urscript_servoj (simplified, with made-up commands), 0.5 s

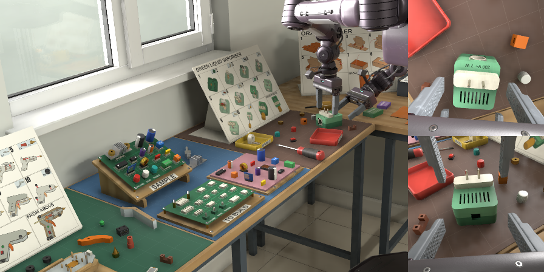R joints 66 54 -124 90 12 29 -127, 443 -119 777, 20 87 -45, 97 -22 0, 84. L joints 85 0 -111 75 -68 0 63, 460 -44 812, 0 0 -100, 98 -22 0, 84. Torso joints 739. Base. Camera -827 1508 1478, 75 -56 -36, -62 -78 -6
right: servoj([1.1464, 0.9507, -2.1613, 1.5691, 0.2034, 0.5139, -2.2142])
right: rq_move(59)
left: servoj([1.4750, 0.0078, -1.9380, 1.3031, -1.1868, -0.0037, 1.0931])
left: rq_move(61)
set_torso([0.739])
set_base([0.000, 0.000, 0.0000])

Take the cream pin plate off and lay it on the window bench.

right: servoj([1.1394, 0.9364, -2.1558, 1.5619, 0.2053, 0.5060, -2.2107])
left: servoj([1.4723, 0.0151, -1.9433, 1.3024, -1.1824, -0.0027, 1.0782])
set_base([0.000, 0.000, 0.0001])
